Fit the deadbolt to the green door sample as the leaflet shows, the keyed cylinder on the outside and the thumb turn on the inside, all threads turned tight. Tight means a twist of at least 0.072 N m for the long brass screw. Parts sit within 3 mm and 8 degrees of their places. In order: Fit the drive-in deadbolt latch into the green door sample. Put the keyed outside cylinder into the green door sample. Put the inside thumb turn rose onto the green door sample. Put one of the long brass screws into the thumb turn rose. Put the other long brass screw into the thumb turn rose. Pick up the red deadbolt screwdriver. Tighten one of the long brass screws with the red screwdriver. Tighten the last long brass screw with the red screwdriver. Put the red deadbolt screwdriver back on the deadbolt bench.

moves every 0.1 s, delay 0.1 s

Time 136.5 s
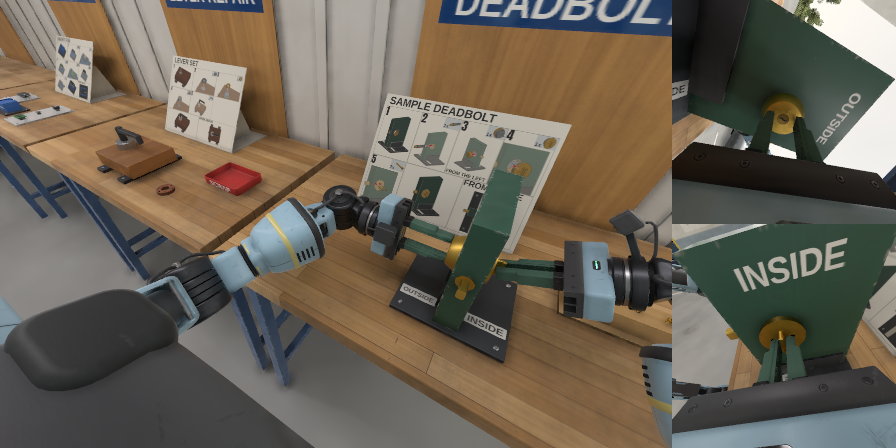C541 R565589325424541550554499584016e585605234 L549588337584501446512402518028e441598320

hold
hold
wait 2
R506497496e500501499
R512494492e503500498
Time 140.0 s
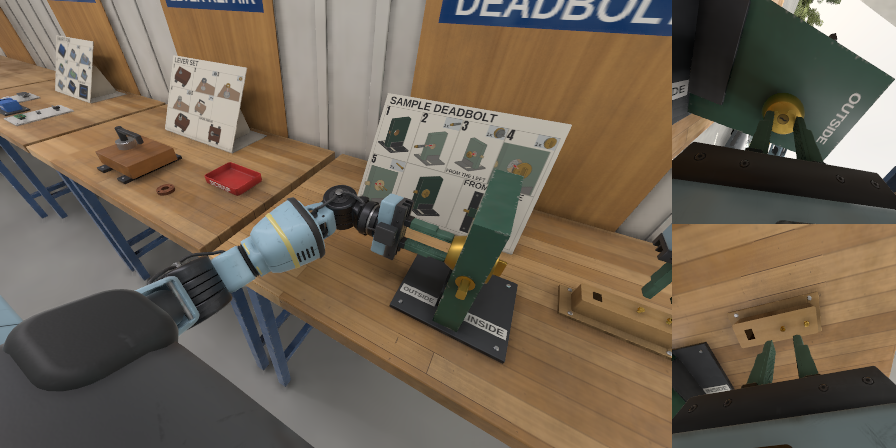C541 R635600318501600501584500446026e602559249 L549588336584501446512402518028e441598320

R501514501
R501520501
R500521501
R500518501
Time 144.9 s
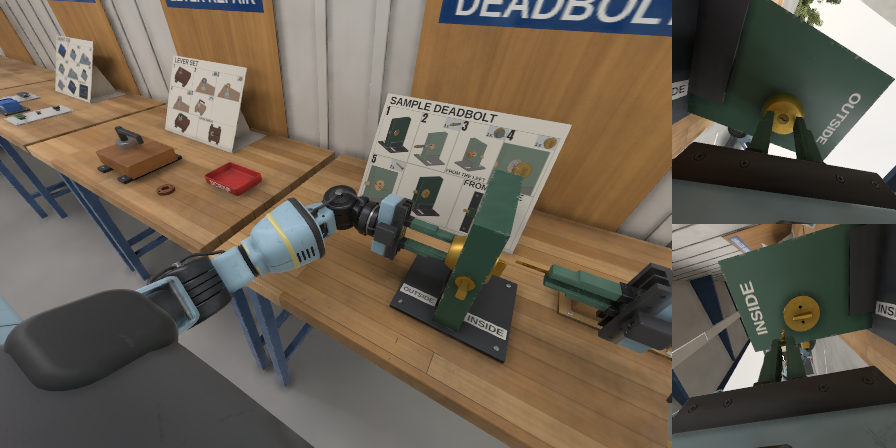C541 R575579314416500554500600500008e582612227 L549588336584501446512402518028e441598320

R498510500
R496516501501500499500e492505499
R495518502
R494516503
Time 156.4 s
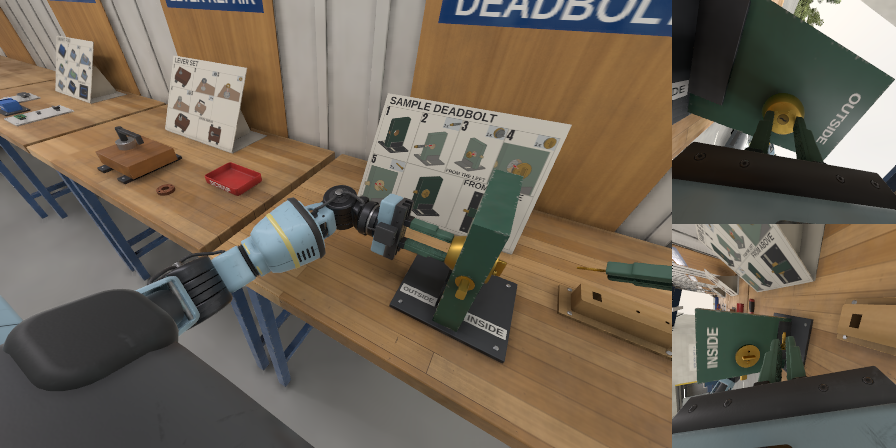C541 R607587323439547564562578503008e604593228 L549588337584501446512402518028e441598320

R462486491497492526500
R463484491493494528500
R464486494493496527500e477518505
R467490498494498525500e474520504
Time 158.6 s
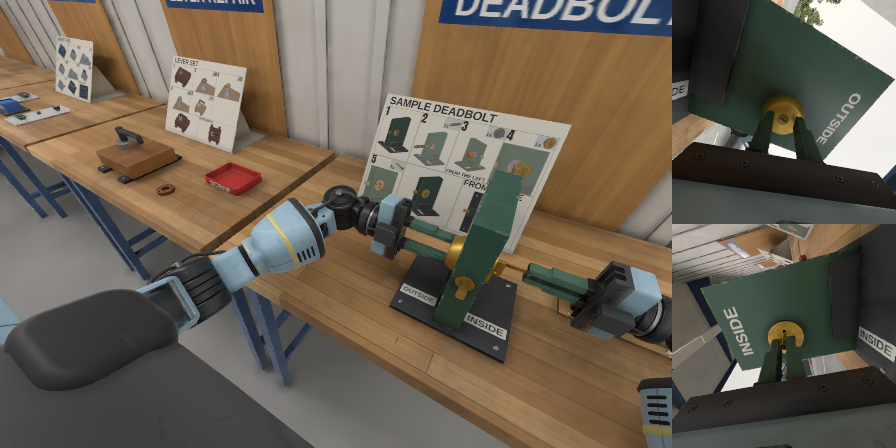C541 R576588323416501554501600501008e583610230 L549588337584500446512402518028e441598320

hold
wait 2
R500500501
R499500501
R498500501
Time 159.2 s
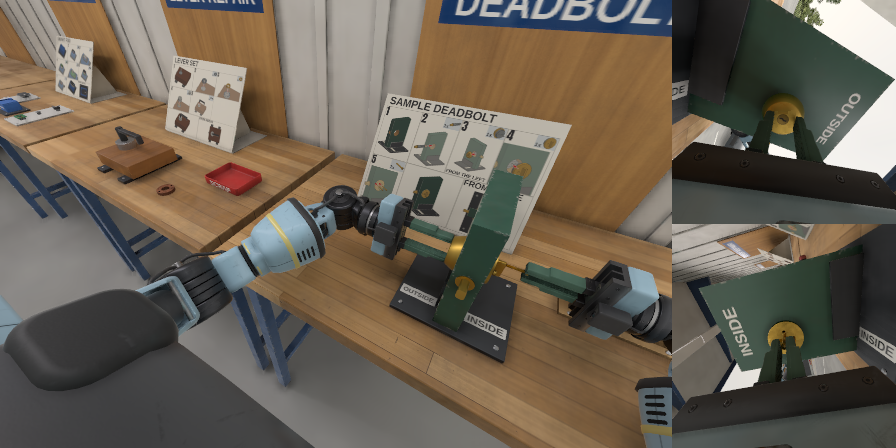C541 R575588324416501554501600501008e583609231 L549588337584500446512402518028e441598320

R498500501
R498500501
R498500501
R497500502
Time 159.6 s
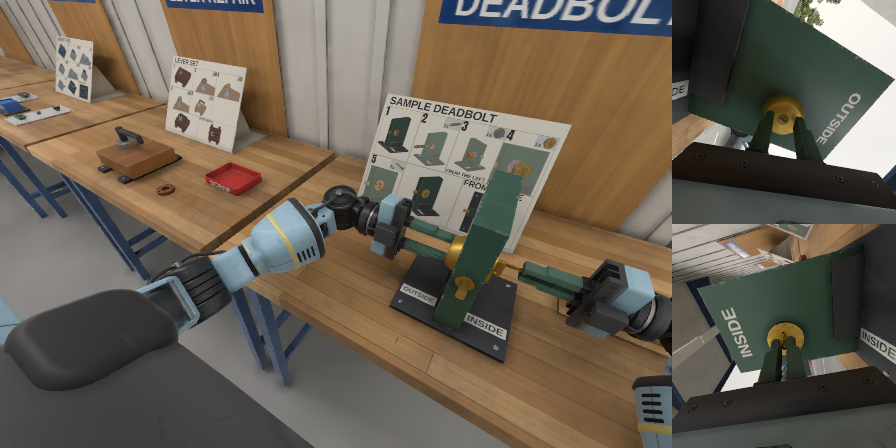C541 R574588324416501554501600501008e582610231 L549588337584500446512402518028e441598320

R496500503
R496500503
R496500502
R496500502
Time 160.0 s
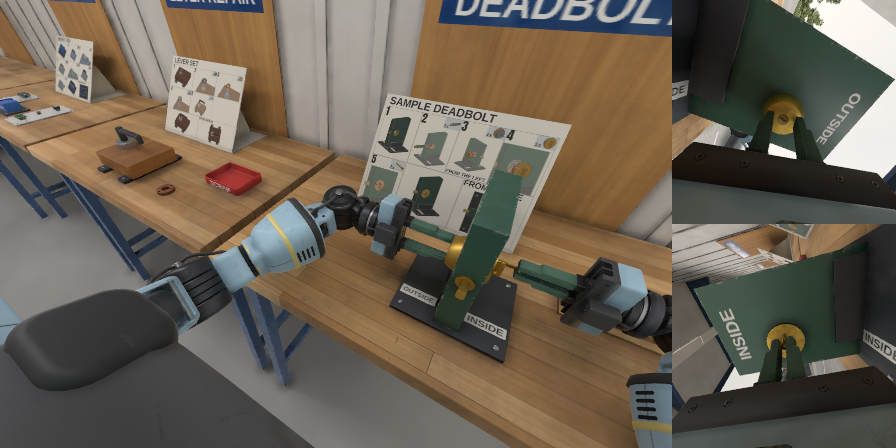C541 R573588325416501554501600501008e582610231 L549588337584500446512402518028e441598320

R495500503
R495500503
R496500503
R496500503
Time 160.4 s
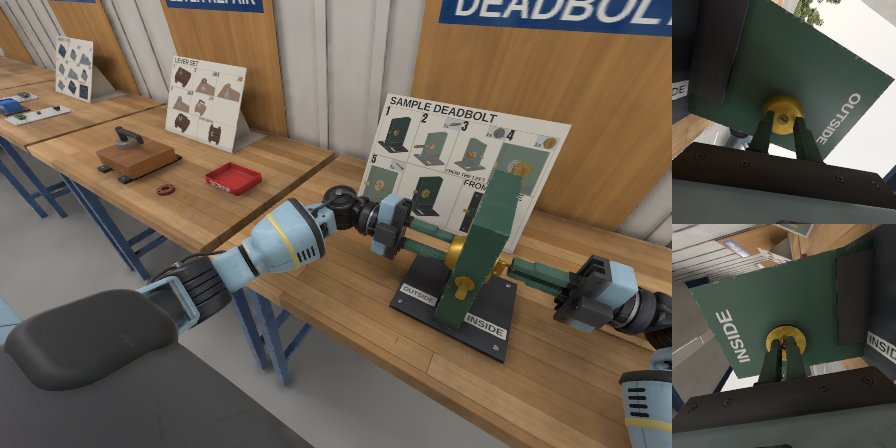C541 R571588326416501554501600501008e581610232 L549588337584500446512402518028e441598320

R496500503
R495500503
R495500503
R496500503
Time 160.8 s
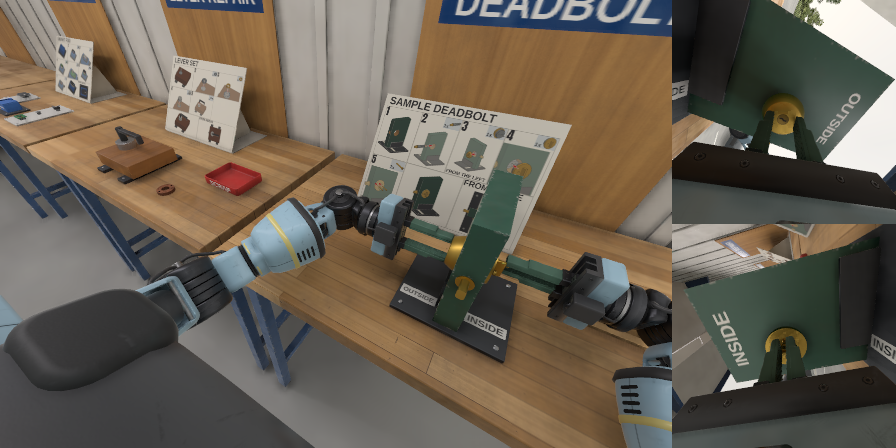C541 R569588328416501554501600501008e580610233 L549588337584500446512402518028e441598320

R496500502
R496500502
R497500502e495501502
R498500502
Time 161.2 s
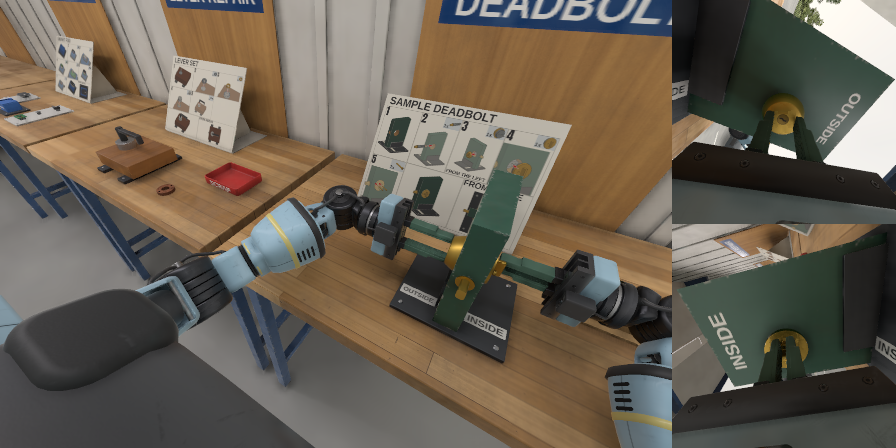C541 R567588329416501554501600501008e579610233 L549588337584500446512402518028e441598320

R497500502
hold
hold
hold
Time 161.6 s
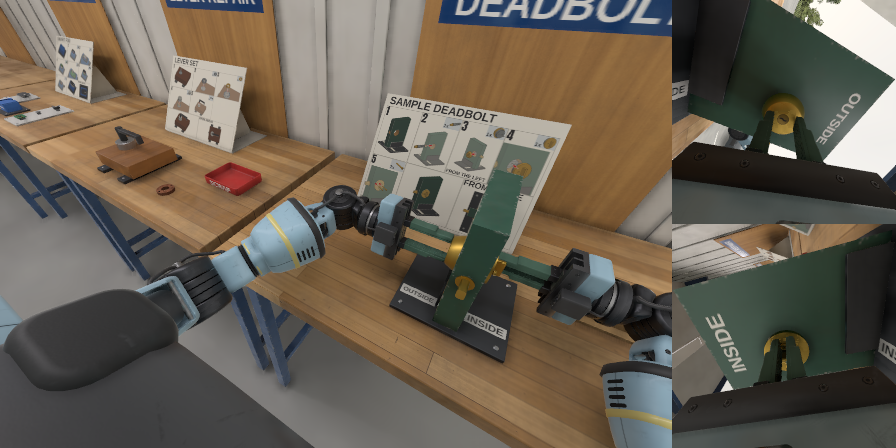C541 R566588329416500554501600501008e577610234 L549588337584501446512402518028e441598320

R500500500500500500512
hold
hold
hold
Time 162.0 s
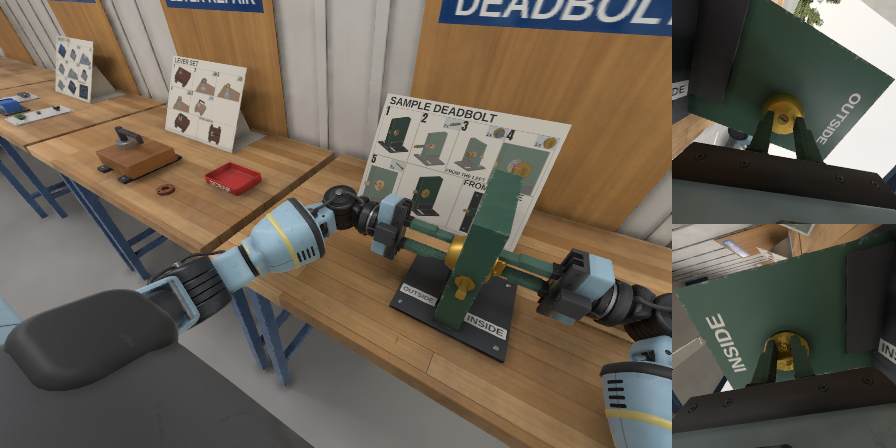C541 R566588329416500554501600501020e577610234 L549588337584501446512402518028e441598320

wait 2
R504500497 L494500503
R509500494 L487500508
R514500491 L482500512
R516500490 L479500514501500501500
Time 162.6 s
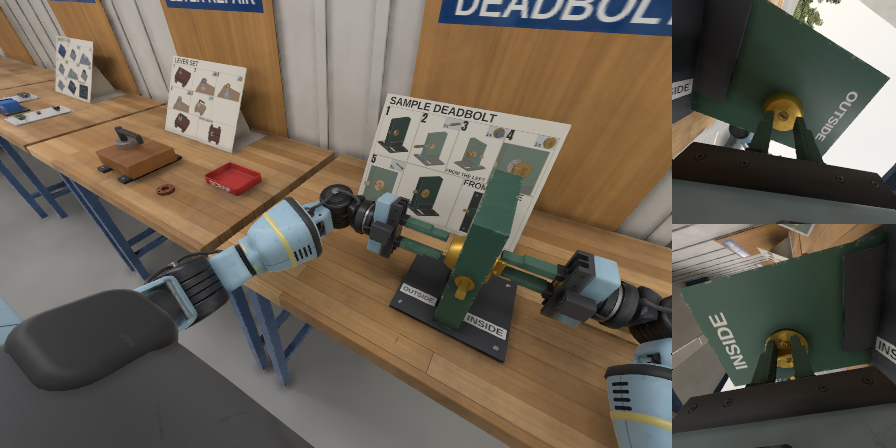C541 R568588328416500554501600501020e578610233 L546588338584500446512402518028e439598320

R515500491 L476501517504498503500
R513499493500500499538 L473501520508497505524
R512496495499499498500 L469502524513496509500
R510494497499498498500 L467503529517495513500
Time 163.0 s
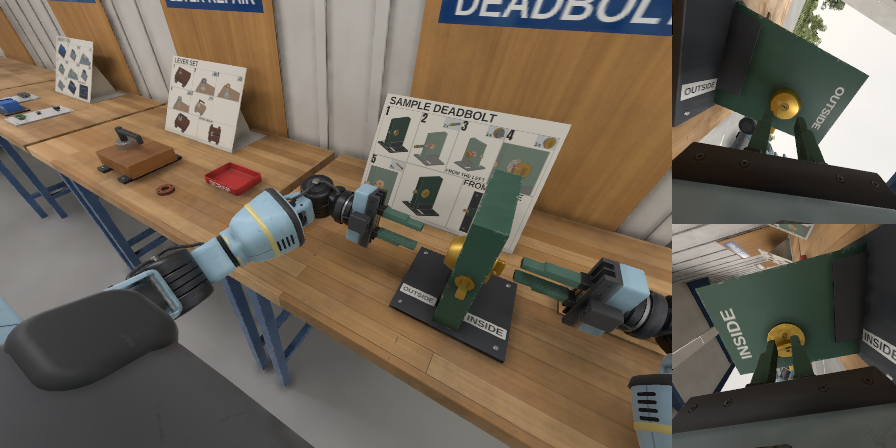C541 R575588324416502554502600500029e583609231 L534589347586510449517402510045e429592323

R510493499499498498500 L466504532519495515500
R510493499499498498500 L466504533519496516500
R510493499499498498500 L467503533519496516500
R508494499499499498500 L467504534520497516500
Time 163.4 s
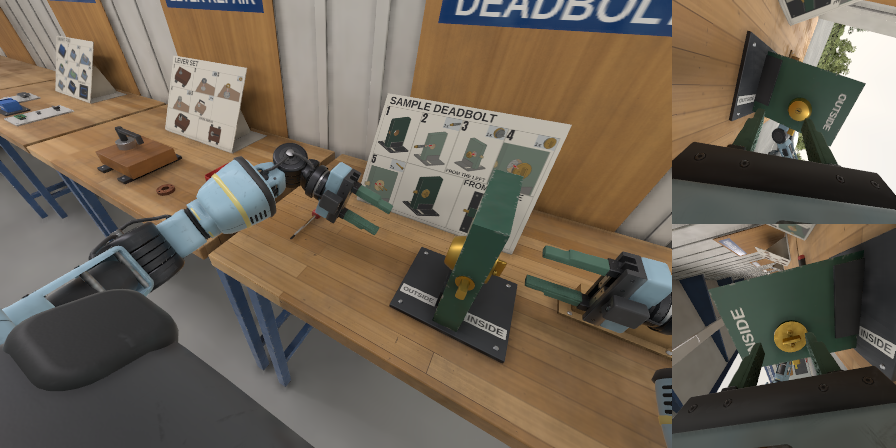C541 R579585323414504552505600499058e587606232 L521590359584537461536407488052e421583327

R506495500500499498500 L468505533520498516500
R504495501 L468506532519498517500
R501496501 L469507531519498518500
R498498501500501501500 L469507530519498518500
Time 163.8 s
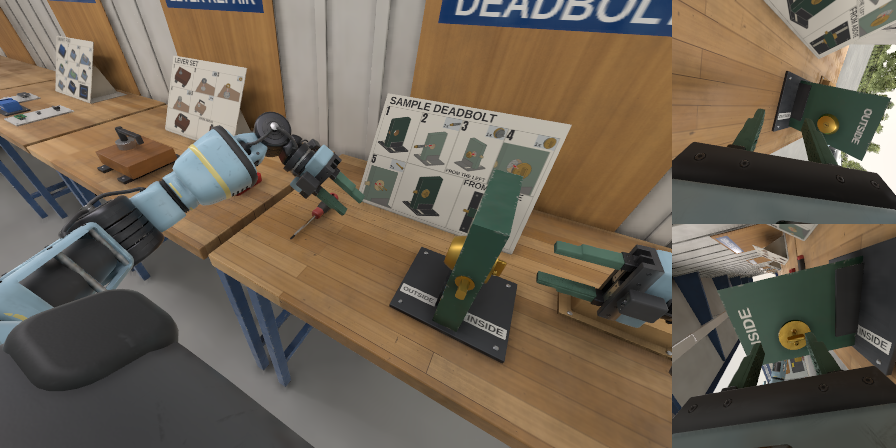C541 R581583323414507550507600499058e589603233 L507592373573565479557426465052e416573330

R496498502501502501500 L471509528519499518500
R495499502501502502500 L472511527518500518500
R494500502501502502500e491507500 L474513526518500518500
R494500502501502502500e490507500 L477515525517499518500
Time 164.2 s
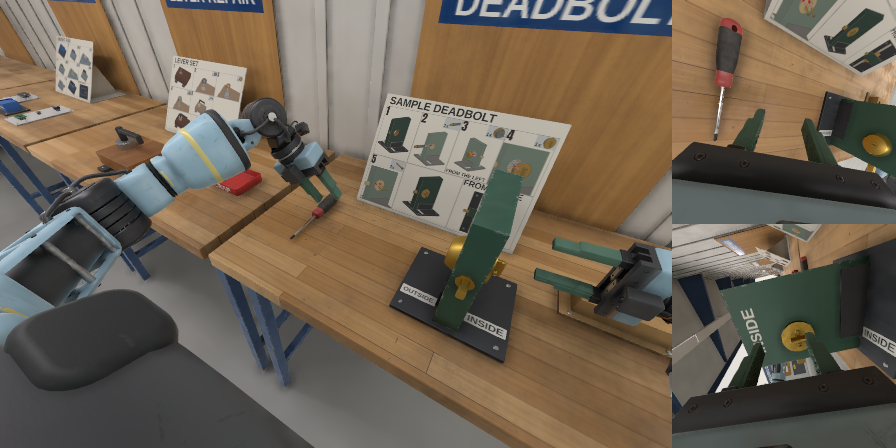C541 R580582324415504552505600500058e587605233 L493596388550587505576460448052e413566331

R494499502501502502500 L481518523516499518500
R495499502501502502500 L486520519513500517500
R497500501 L493520514510500514500
R499499500501501501500 L498516510507500510500
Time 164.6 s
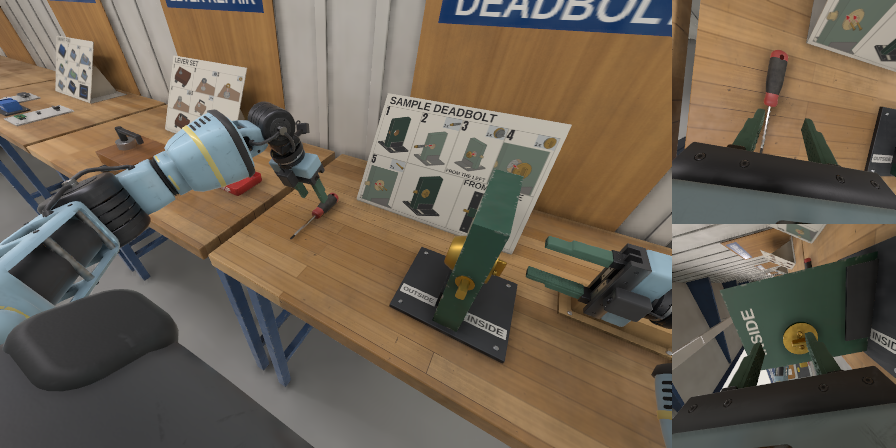C541 R578582325416502555503600501058e585607233 L486603396529593523582489444052e414565331

R500499500 L499509505504500505500
hold
hold
hold
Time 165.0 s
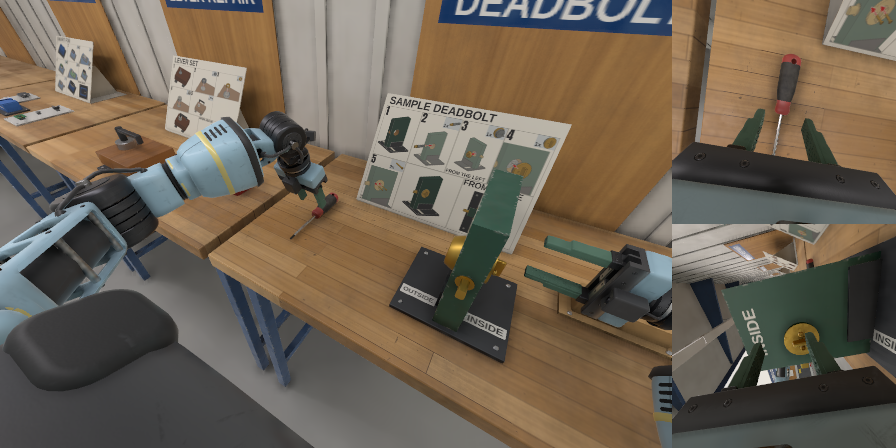C541 R577581325417500555502600502058e584607233 L485607399520593530582501443052e416566332

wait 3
L500501500
hold
L501501500
hold
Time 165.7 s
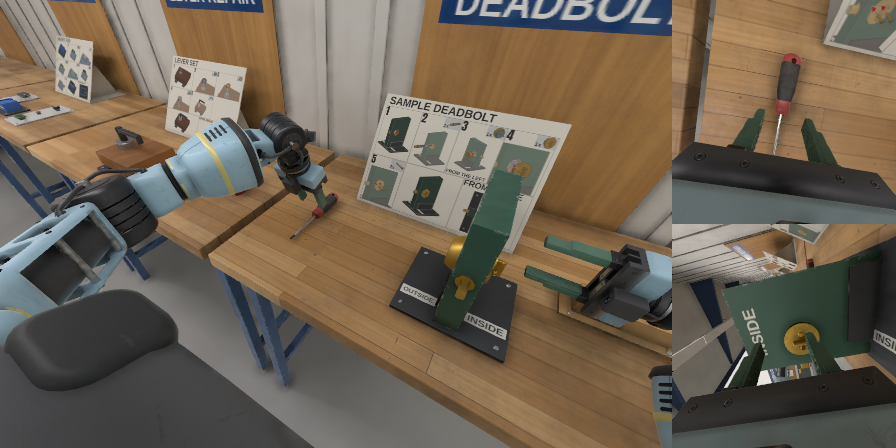C541 R577581325417500555502600502058e584607233 L485607399520593530582500443052e416566332

hold
L501506502500499500500
L502513504
L503519506500499500500
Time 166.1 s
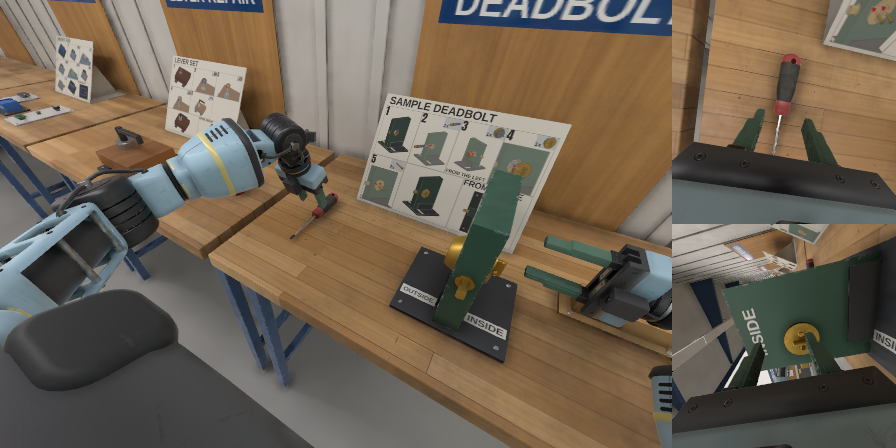C541 R577581325417500555502600502058e584607233 L485609400520593530583500444052e418567332

L504521507500498500500
L504520507
L503517506
L502513505
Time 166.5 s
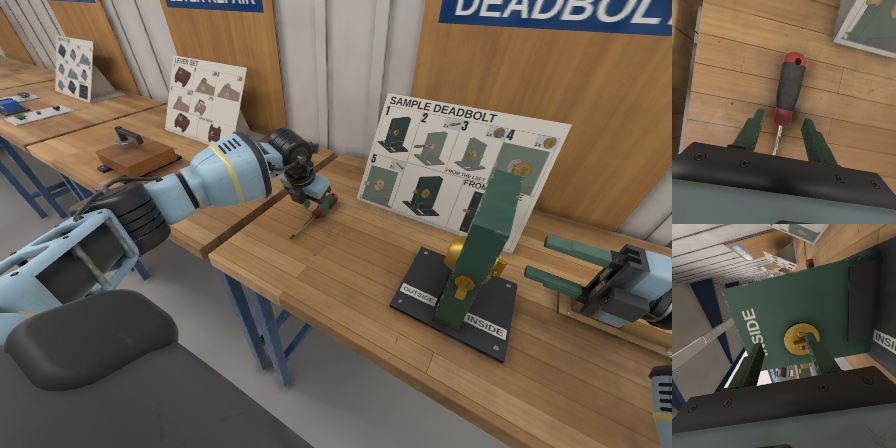C541 R577581325417500555502600502058e584607233 L487617402519593530584500446052e421570332

L502510503
hold
L500501500
L500500500500500500460
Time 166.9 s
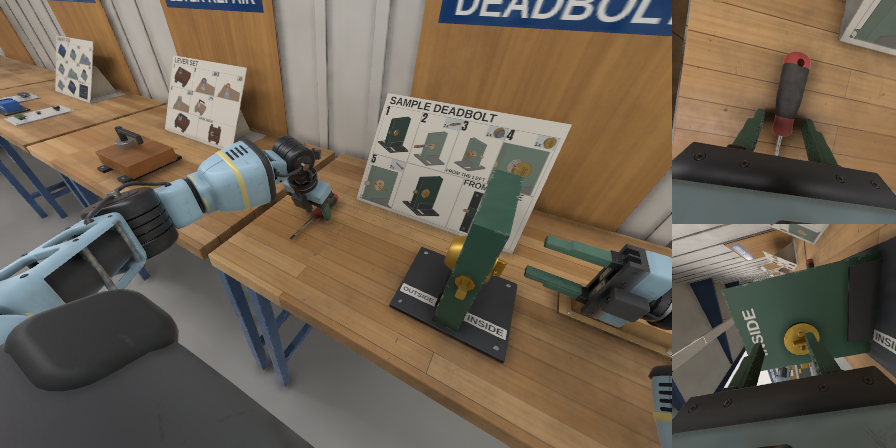C541 R577581325417500555502600502058e584607233 L488621403519593530584500445052e423571332

L500500500500500500460
L500500500500500500460
L500500500500500500466
hold
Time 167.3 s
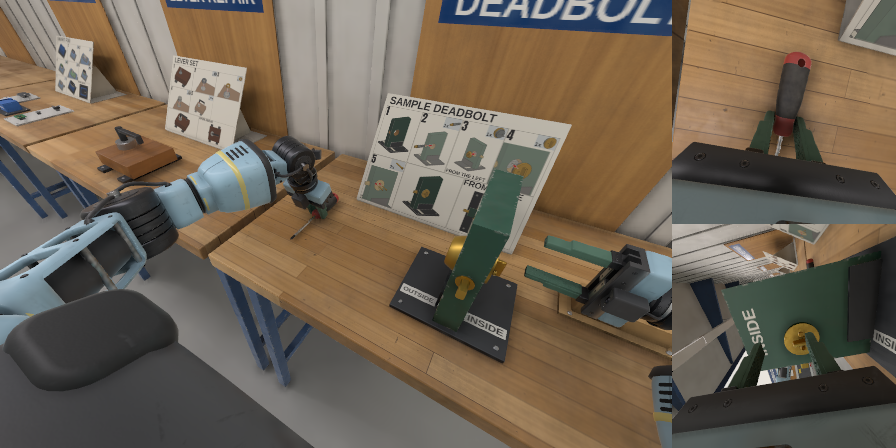C541 R577581325417500555502600502058e584607233 L488621403519593530584500445027e423571332

hold
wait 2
L500493500
L500486500
L500479501
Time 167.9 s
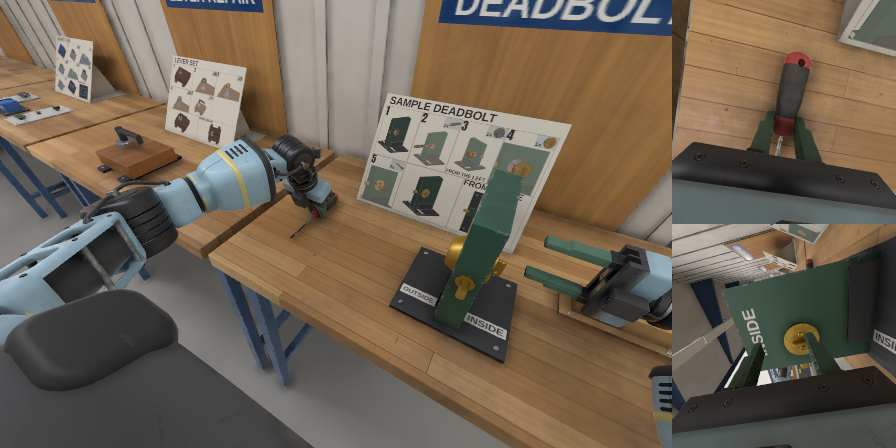C541 R577581325417500555502600502058e584607233 L488618403519593530584500445026e422570332

R499499500 L500475500
R497492501500500497500 L502472499501504499500
R495483502500500494500 L505470496501510498500
R497472499501500489500 L513465488502519496500
